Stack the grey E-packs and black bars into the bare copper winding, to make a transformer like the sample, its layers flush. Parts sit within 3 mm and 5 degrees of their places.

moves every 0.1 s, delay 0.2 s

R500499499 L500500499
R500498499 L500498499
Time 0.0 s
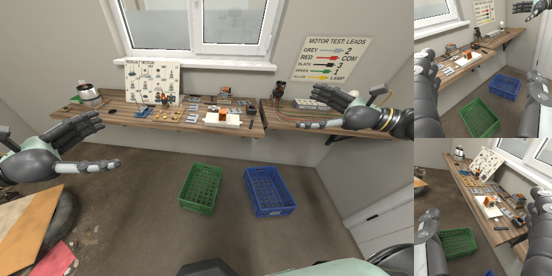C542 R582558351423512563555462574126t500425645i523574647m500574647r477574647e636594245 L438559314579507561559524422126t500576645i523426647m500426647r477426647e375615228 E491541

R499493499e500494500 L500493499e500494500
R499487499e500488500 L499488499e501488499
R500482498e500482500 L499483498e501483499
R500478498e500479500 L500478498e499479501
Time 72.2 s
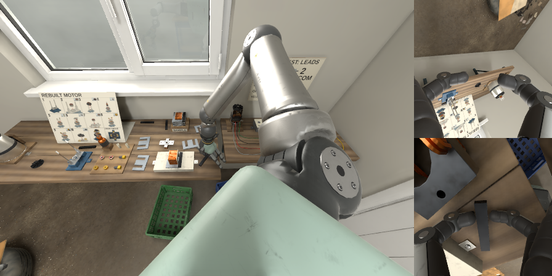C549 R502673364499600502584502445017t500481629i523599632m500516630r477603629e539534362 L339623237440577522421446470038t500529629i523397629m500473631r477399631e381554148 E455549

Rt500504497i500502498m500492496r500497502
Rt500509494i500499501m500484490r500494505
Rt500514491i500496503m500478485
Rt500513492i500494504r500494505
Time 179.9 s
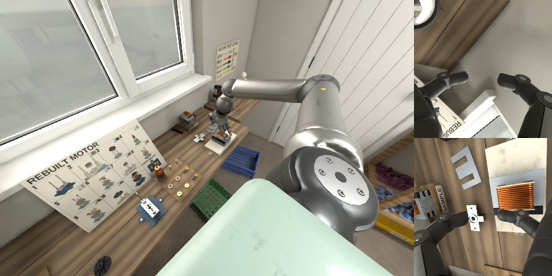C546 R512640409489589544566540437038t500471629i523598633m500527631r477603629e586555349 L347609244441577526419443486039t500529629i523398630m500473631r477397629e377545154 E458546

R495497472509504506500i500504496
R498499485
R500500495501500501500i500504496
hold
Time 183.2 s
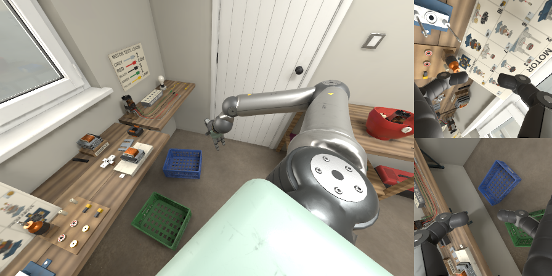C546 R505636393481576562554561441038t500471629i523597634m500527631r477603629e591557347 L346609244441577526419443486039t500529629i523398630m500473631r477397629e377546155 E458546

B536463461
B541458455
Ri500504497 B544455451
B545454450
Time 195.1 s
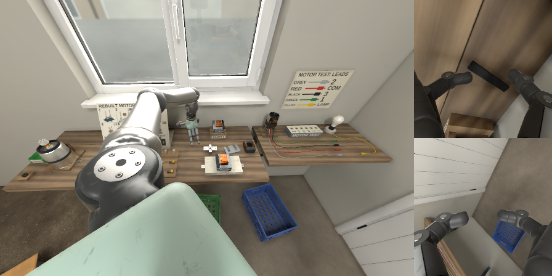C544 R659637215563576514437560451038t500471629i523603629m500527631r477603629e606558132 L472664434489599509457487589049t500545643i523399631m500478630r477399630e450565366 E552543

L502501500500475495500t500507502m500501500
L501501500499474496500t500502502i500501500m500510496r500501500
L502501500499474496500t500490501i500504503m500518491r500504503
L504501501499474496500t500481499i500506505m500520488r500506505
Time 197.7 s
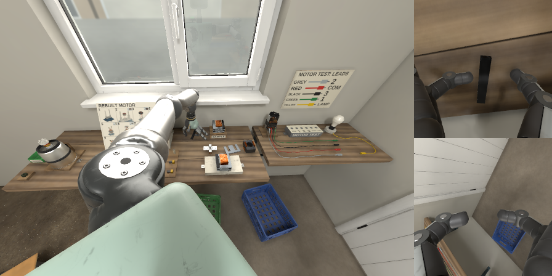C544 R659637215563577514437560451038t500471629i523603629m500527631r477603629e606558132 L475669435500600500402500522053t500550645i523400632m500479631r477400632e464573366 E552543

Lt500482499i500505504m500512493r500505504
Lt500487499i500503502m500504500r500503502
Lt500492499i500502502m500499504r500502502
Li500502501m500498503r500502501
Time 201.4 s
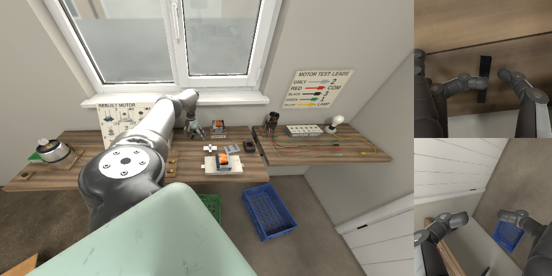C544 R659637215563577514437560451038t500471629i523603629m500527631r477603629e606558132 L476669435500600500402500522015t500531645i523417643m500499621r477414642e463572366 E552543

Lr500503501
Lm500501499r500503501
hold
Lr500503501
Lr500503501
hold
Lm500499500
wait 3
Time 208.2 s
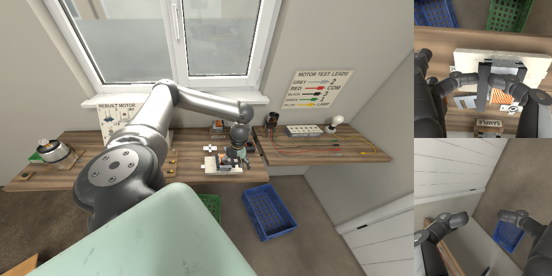C544 R659638215563577514437560451038t500471629i523603629m500527631r477603629e606558133 L534651358501600502400501498010t500515628i523423645m500487630r477422645e465558368 E552543

hold
L499499500
hold
hold
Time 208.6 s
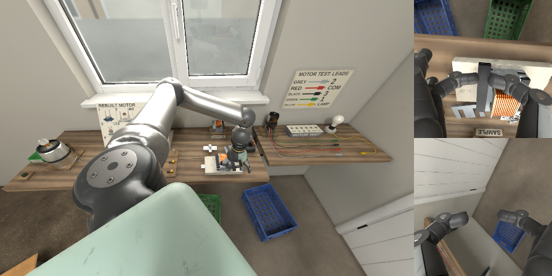C544 R659637215563577514437561451038t500471629i523603629m500527631r477603629e606558132 L535655357500600500400500498010t500515628i523423645m500487630r477422645e468558368 E552543

hold
L499499501
hold
hold
hold
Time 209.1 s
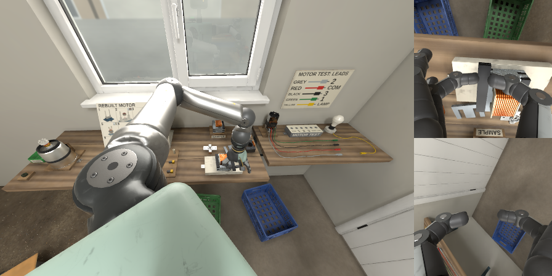C544 R659637215563577514437560451038t500471629i523603629m500527631r477603629e606558132 L535655357500600500400500498010t500515628i523423645m500487630r477422645e467558368 E552543

L496504501
L494508503501499499500
L493508505
L493506504
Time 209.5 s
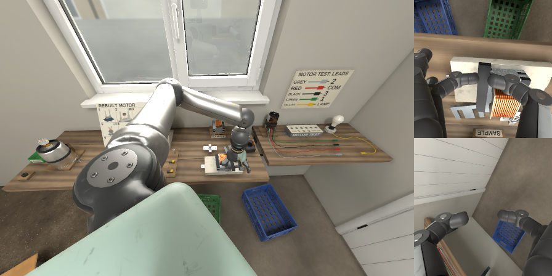C544 R659637215563577514437560451038t500471629i523603629m500527631r477603629e606558133 L534656358500600501400500497010t500515628i523423645m500487630r477422645e467558368 E552543

L494504503
L496503503
L498502501
L499502500t500490494m500518488
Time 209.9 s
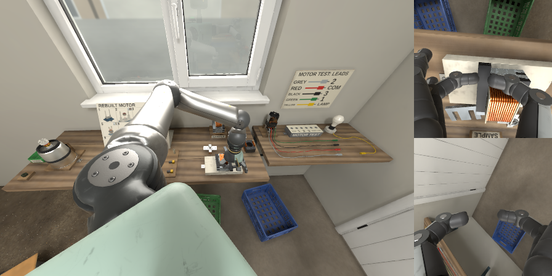C544 R659637215563577514437560451038t500471629i523603629m500527631r477603629e606558132 L532659359501600501400501497010t500515628i523423645m500487630r477422645e464560368 E552543

Lt500496499m500507497
Lt500501500m500500501
Lm500499500
Lt500501500
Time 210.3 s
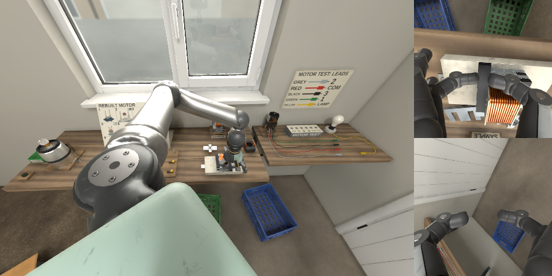C544 R659637215563577514437560451038t500471629i523603629m500527631r477603629e606558133 L532660360501600501400501497011t500516629i523423645m500487630r477422645e464560368 E552543

Lt500501499m500499499
Lt500503499m500497499
Lt500505500m500496500
hold
Lt500502500i500489494r500489494
L499499498i500483491r500483490
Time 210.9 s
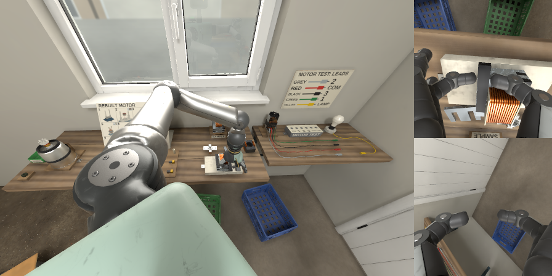C544 R659637215563577514437560451038t500471629i523603629m500527631r477603629e606558133 L532660360501600501400501497019t500520628i523423645m500483630r477422645e464560368 E552543

L500495494t500500501i500483490m500499500r500484490
L503491488499500501500i500486491r500487491
L509493483i500491493r500491493
L514499481i500494495r500493494
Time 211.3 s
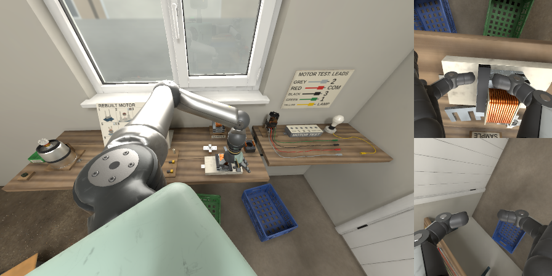C544 R659637215563577514437560451038t500471629i523603629m500527631r477603629e606558132 L532659358501600501400501497022t500521628i523407636m500482630r477407637e464560368 E552543

L512505485i500497497
L507509493t500499500i500496496r500497498e513502499
L502507503i500496496
L499502511
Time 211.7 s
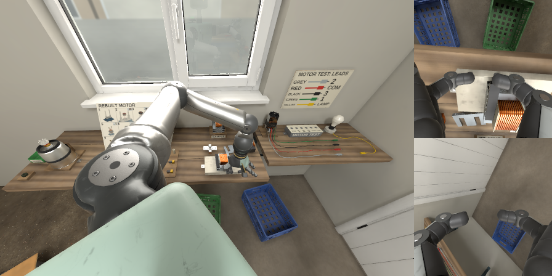C544 R659637215563577514437560451038t500471629i523603629m500527631r477603629e606558133 L537659351500600500400500497022t500521629i523401633m500481630r477399630e471561368 E552543

L498500512
L498499512
L498499511
L499499510
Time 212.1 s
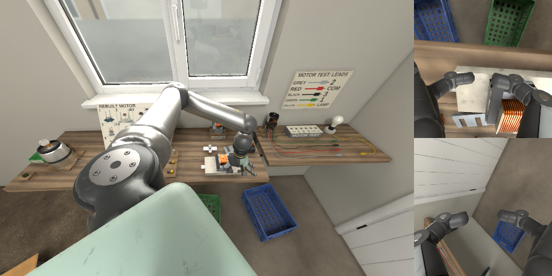C544 R659638215563577514437560451038t500471629i523603629m500527631r477603629e606558133 L538662355500600500400500497022t500521629i523402633m500481630r477397629e472561368 E552543

L499499506
L499499502
hold
hold
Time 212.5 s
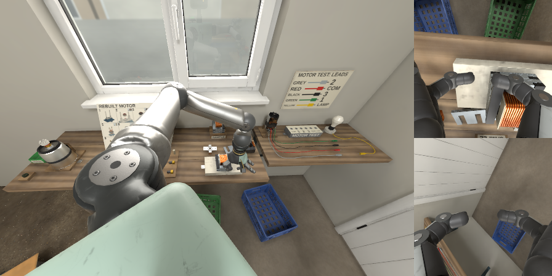C544 R659638215563577514437560451038t500471629i523603629m500527631r477603629e606558133 L537662359500600500400500497022t500520629i523402633m500481630r477398629e471561368 E552543

L500495496
L501490494t500502500m500498500
L501485494t500506500m500494500
L500484497t500509500m500491500
L501484500500499499500t500511501m500489500e500489501
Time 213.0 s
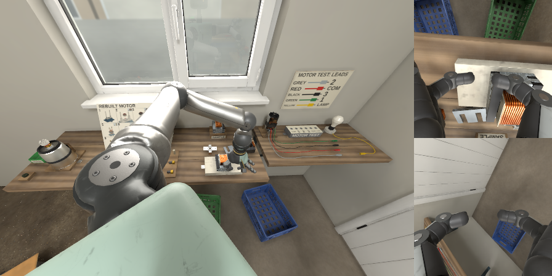C544 R659638215563577514437560451038t500471629i523603629m500527631r477603629e606558132 L538660358500600500400500497022t500521629i523402633m500481630r477398629e471561368 E552543

L502483502501499498500t500512504m500489504e499485500
L504485505503497495500t500512508m500488508e494488500
L507486507505494492500t500513512m500488513
L510486510507492490500t500512512m500489512
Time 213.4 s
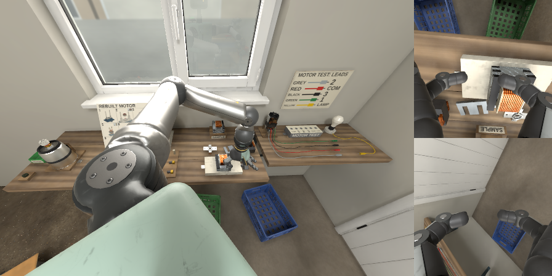C544 R659638215563577514437560451038t500471629i523603629m500527631r477603629e606558133 L539652358502600501400502496043t500531630i523402633m500470631r477398629e470556368 E552543

L512487511508491489500t500512509m500490508
L512489513508491488500t500511505m500490504
L512491514508491488500t500511501m500490501
L513496517507489488500t500511500m500489500
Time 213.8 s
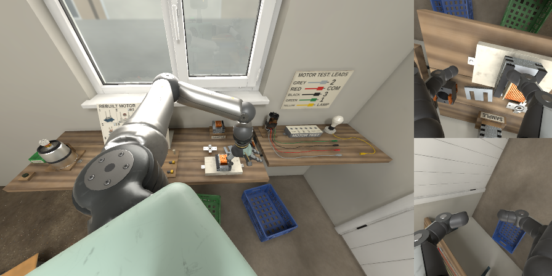C544 R659638215563577514437560451038t500471629i523603629m500527631r477603629e606558133 L544647362515598512402517486074t500546643i523402633m500455645r477398629e465554368 E552543

L516500520505487488500t500511499m500489500
L515503523503487489500t500509500m500491500
L513506524502487490500t500507500
L513508527500486491500t500504500
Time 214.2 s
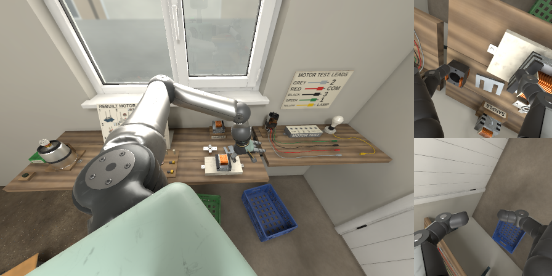C544 R659638215563577514437560451038t500471629i523603629m500527631r477603629e606558133 L550645369528593524409534474097t500558645i523402633m500444647r477398629e461556368 E552543

L512508528497486492500
L509507529494487492500
L507507530493487493500m500499500
L504507531492487494500
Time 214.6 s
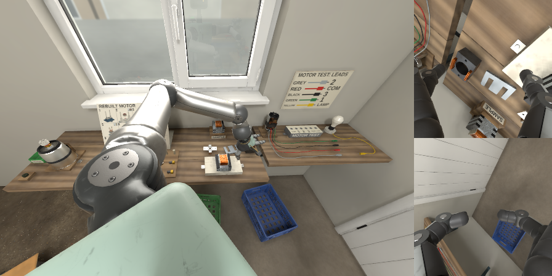C544 R659638215563577514437560451038t500471629i523603629m500527631r477603629e606558133 L557648382535588531424546454111t500566645i523402633m500437647r477398629e461560368 E552543

L504507531490488494500
L501508530488490493500
L499508528488491493500
L497509524489492493500
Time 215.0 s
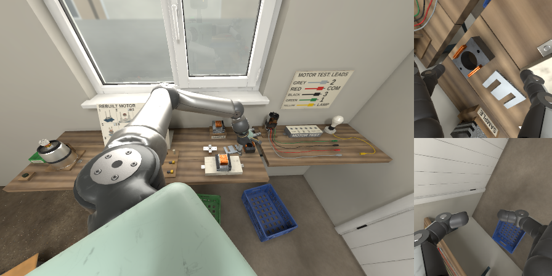C544 R659638215563577514437560451038t500471629i523603629m500527631r477603629e606558133 L560652395538589526439545435113t500566645i523402633m500436647r477398629e462563368 E552543

L497509521489493494500
L498508517491495495500
L499508512494496496500
L498509506497497498500
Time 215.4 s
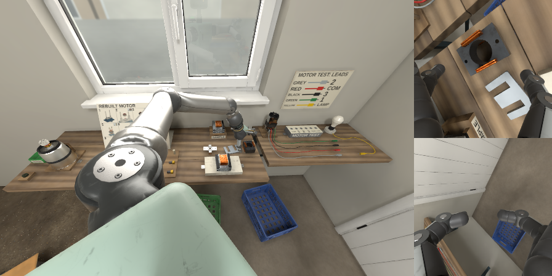C544 R659638215563577514437560451038t500471629i523603629m500527631r477603629e606558132 L560655405543589516451538422113t500566645i523402633m500436647r477398629e463566367 E552543

L498509501e506502500
hold
L500500500
hold
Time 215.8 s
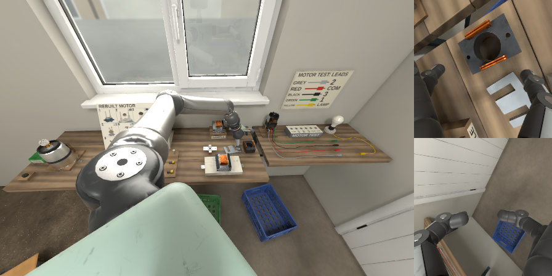C544 R659638215563577514437560451038t500471629i523603629m500527631r477603629e606558132 L559660410546588511457533416113t500566645i523402633m500436647r477398629e465568367 E552543

hold
L500504499
L501508499
L501509499
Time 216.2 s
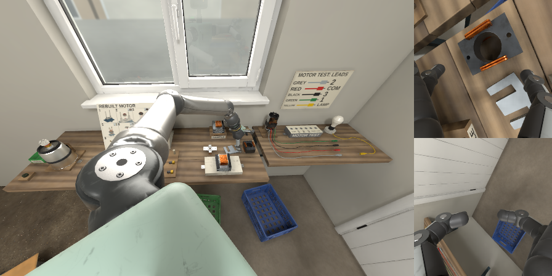C544 R659638215563577514437560451038t500471629i523603629m500527631r477603629e606558132 L560661410546588512457534416113t500566645i523402633m500436647r477398629e465568367 E552543

L500507500
L499504500
hold
Lt500499500
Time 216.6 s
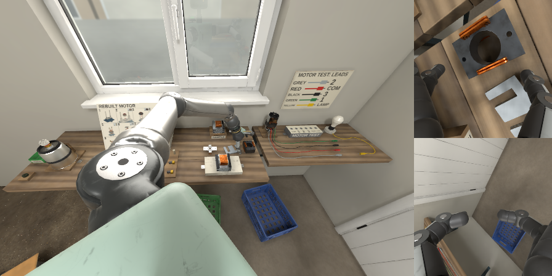C544 R659638215563577514437560451038t500471629i523603629m500527631r477603629e606558132 L560665410546588512457534416113t500566645i523402633m500436647r477398629e467570367 E552543

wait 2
L496500504
L492500510
L488500517
L485500522
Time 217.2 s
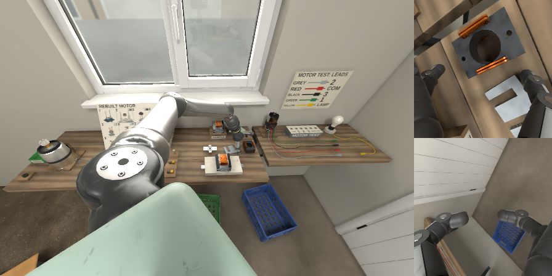C544 R659638215563577514437560451038t500471629i523603629m500527631r477603629e606558133 L560665411546588511457533416112t500566645i523402633m500436647r477398629e467570367 E552543

L485500522
L487500518
L492500510
hold
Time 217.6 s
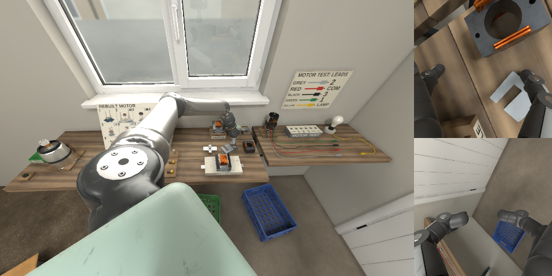C544 R659638215563577514437560451038t500471629i523603629m500527631r477603629e606558133 L554665419546588511457533416112t500566645i523402633m500436647r477398629e467571367 E552543

hold
hold
L500496499
L500493498t500498500m500501500
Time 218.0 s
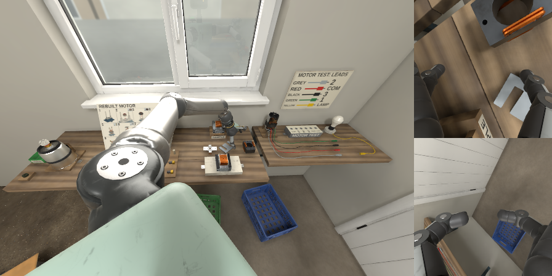C544 R659638215563577514437560451038t500471629i523603629m500527631r477603629e606558133 L553665422546588511457533416112t500566645i523402633m500436647r477398629e467571367 E552543

L501491498t500495500m500505500
L500490497t500492500m500508500
L499490497t500490500m500510500
L498491497500500501500t500491500m500511500
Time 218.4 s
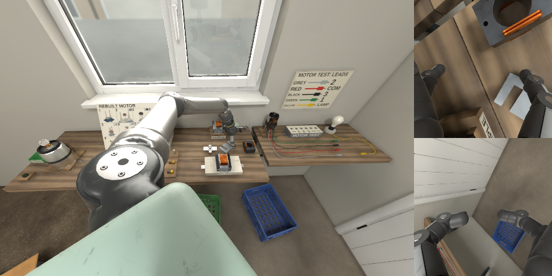C544 R659638215563577514437560451038t500471629i523603629m500527631r477603629e606558132 L553663421546588512457533416111t500565645i523402633m500436647r477398629e466570367 E552543

L496494497500502503500t500493500m500511500
L495497496500503505500t500494500m500511497
L493500495500504507500t500494500m500512493
L491500494500504508500t500493500m500512489
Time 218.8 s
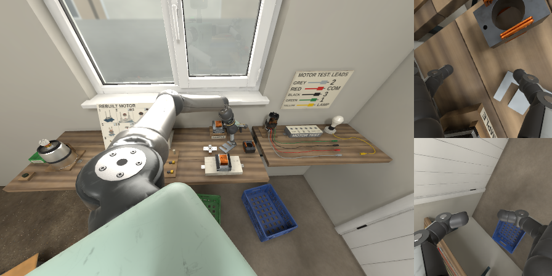C544 R659638215563577514437560451038t500471629i523603629m500527631r477603629e606558132 L552660421545588511456533417089t500555645i523402633m500448647r477398629e465568367 E552543

L489501493500505509500t500492497m500511487
L489502492500506509500t500491494m500510490
L489502493499505509500t500491491m500503495
L489503493499505509500t500491488m500503498
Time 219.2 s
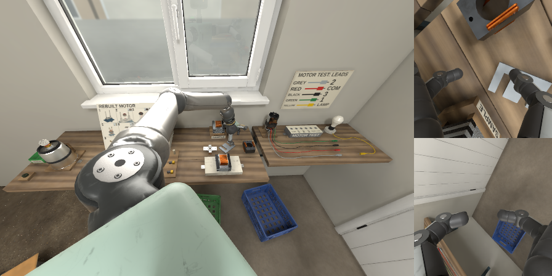C544 R659638215563577514437560451038t500471629i523603629m500527631r477603629e606558132 L548660418534594509446527420064t500548645i523402633m500466636r477398629e468566367 E552543

L490503492499506509500t500491488m500503499
L489503492499506510500t500491492m500503500
L489503493499506509500t500497501i500496497m500504499
L489504493499505509500t500497504i500498499m500512496r500502502
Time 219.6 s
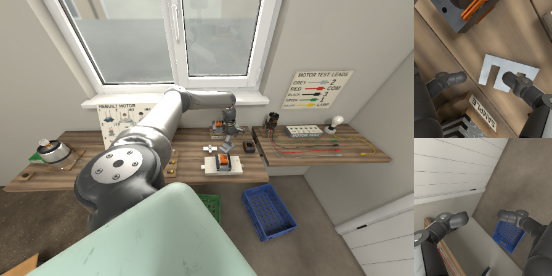C544 R659638215563577514437560451038t500471629i523603629m500527631r477603629e606558132 L543662415522597505437518425046t500535633i523402633m500471631r477398629e473565367 E552543

L490504493499505508500t500504501i500496496m500499500r500500499
L491503494499505507500t500500497i500498498m500497501
L492503495498504506500t500499497r500499499
L493503496498503506500
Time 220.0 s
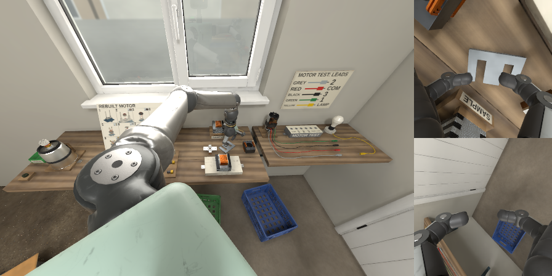C544 R659638215563577514437560451038t500471629i523603629m500527631r477603629e606558132 L539664413511599503430510429035t500531632i523400631m500478629r477398630e478564367 E552543

L495504496499502504500t500497499
L497504497500501502500i500496496r500496497
L497505498500501501500
L498505499r500498498
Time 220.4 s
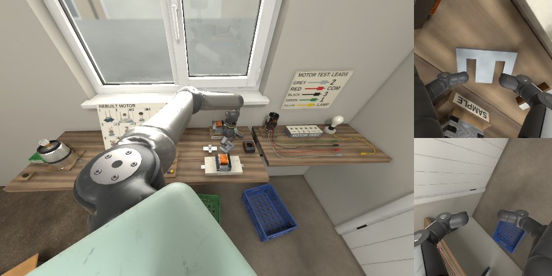C544 R659638215563577514437560451038t500471629i523603629m500527631r477603629e606558132 L536666411501600500425501434039t500530629i523400632m500473630r477400631e483565366 E552543

L499503499i500497498
hold
Li500497497
Li500499499
